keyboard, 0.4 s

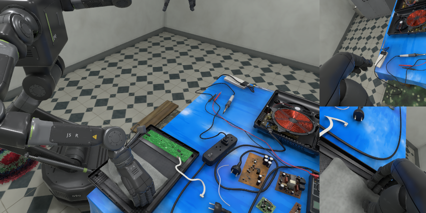R -56 642 345, 0 100 0, 73 0 -69, 21, tips 15 29 125, 21 66 125, 4 64 125, -13 64 122, -27 66 109. L 78 220 923, -1 100 0, -99 -1 -10, 96, tips 15 12 123, 21 -106 124, 4 -106 125, -13 -107 122, -28 -104 102. Camera 667, 0 63 78, 100 0 0

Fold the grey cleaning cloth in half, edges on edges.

R> a2 w2 x14 thumb 0 5 0 index 0 -5 0 middle 0 -6 0 ring 0 -7 0 little 0 -6 0
